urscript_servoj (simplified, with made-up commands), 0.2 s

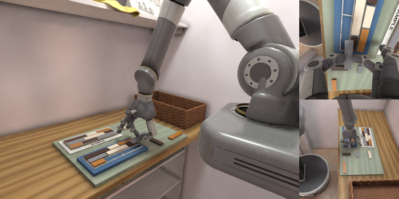R joints 19 35 10 127 -27 16 10, 496 -76 66, 10 -1 -99, 99 -5 10, 15, tips 0 -22 159, 30 97 176, 0 16 160, -30 101 174. Torso joints 880. Base. Camera 40 512 441, 55 -79 -27, -81 -59 6
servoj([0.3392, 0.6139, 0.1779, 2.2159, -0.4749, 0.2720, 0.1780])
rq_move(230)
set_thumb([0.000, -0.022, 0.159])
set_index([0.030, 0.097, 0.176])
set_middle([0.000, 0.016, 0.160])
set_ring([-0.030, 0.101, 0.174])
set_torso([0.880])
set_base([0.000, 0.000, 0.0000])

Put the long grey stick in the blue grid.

servoj([0.2011, 0.6092, 0.1238, 2.2433, -0.4362, 0.2356, 0.3007])
rq_move(255)
set_thumb([0.000, -0.009, 0.152])
set_index([0.030, 0.094, 0.177])
set_middle([0.000, -0.003, 0.149])
set_ring([-0.030, 0.099, 0.175])
